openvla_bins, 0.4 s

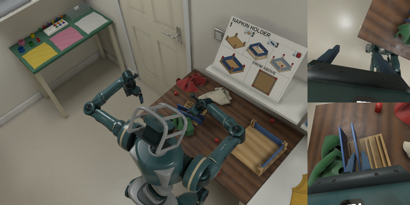R 243 56 1910, -38 24 89, 57 -70 43, 16. L -125 -28 1850, 14 61 78, 80 40 -45, 110. Base. Camera 2369, -14 -61 -78

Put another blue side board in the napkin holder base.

128 128 127 128 128 128 0 128 128 128 128 128 128 255 128 128 128
